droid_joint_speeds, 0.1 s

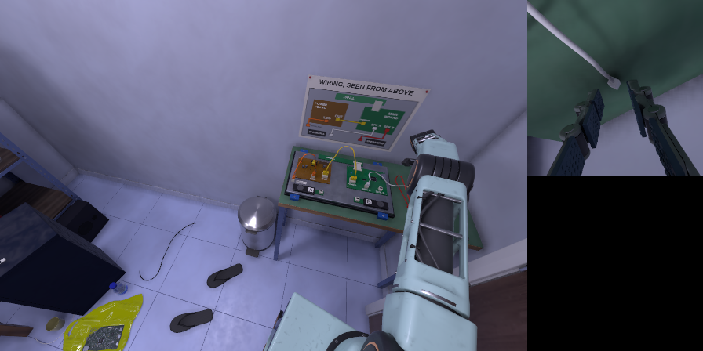R joints -2 82 -10 38 -32 58 -70, 748 -183 42, 12 -60 -79, 99 2 14, 33. Torso joints 429. Base. Camera -14 174 739, 54 32 -78, 51 -86 0

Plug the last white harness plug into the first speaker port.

[0.00, 0.05, 0.00, -0.07, 0.00, 0.02, 0.00, 0.82, -0.001, 0.000, 0.000, 0.00]
